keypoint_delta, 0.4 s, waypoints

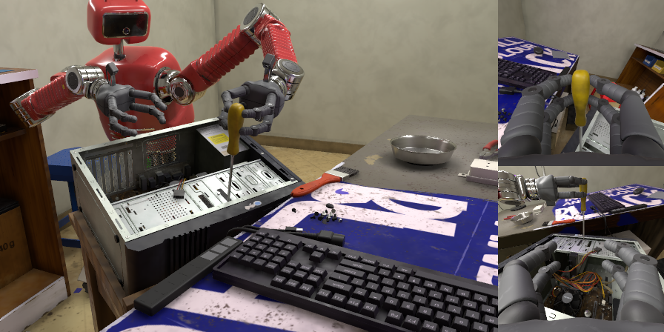R -241 237 1018, 76 31 -57, -63 13 -77, 70, tips 18 -43 146, 18 43 147, -18 43 147, -18 -43 147. L -26 195 824, -45 17 -88, -89 -20 41, 20, tips 18 17 145, 18 -18 145, -18 -16 146, -18 17 145. Camera 1104, -1 33 94, 100 2 0

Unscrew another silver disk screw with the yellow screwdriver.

R500501500503499502498500496t500499501i500500500m500500500r500500500 L485500506542512479518505498t500474487i502537479m502538477r502463479
